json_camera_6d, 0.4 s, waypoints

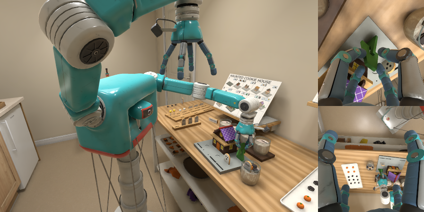R 78 -99 466, 5 94 33, 35 -33 88, 126, tips 0 -73 123, 72 0 123, 0 72 123, -72 0 123. L 426 198 842, 3 94 33, 29 31 -91, 36, tips 0 24 123, 20 0 125, 0 -25 123, -19 0 126. Base. Camera 598, -5 -94 -33
{"right": {"position": [0.078, -0.099, 0.466], "rotation": [-0.934, -0.077, 0.349, 0.354, -0.328, 0.876], "gripper": 0.126, "thumb": [0.000, -0.073, 0.123], "index": [0.072, 0.000, 0.123], "middle": [0.000, 0.072, 0.123], "ring": [-0.072, 0.000, 0.123]}, "left": {"position": [0.426, 0.198, 0.842], "rotation": [0.956, -0.120, 0.269, 0.294, 0.305, -0.906], "gripper": 0.036, "thumb": [0.000, 0.024, 0.123], "index": [0.020, 0.000, 0.125], "middle": [0.000, -0.025, 0.123], "ring": [-0.019, 0.000, 0.126]}, "base": [0.000, 0.000, 0.000]}

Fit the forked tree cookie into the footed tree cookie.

{"right": {"position": [0.078, -0.099, 0.467], "rotation": [-0.934, -0.078, 0.349, 0.354, -0.329, 0.875], "gripper": 0.126, "thumb": [0.000, -0.073, 0.123], "index": [0.072, 0.000, 0.123], "middle": [0.000, 0.072, 0.123], "ring": [-0.072, 0.000, 0.123]}, "left": {"position": [0.427, 0.201, 0.844], "rotation": [0.956, -0.120, 0.269, 0.293, 0.305, -0.906], "gripper": 0.035, "thumb": [0.000, 0.024, 0.123], "index": [0.015, 0.000, 0.123], "middle": [0.000, -0.024, 0.124], "ring": [-0.014, 0.000, 0.124]}, "base": [-0.001, 0.000, -0.001]}
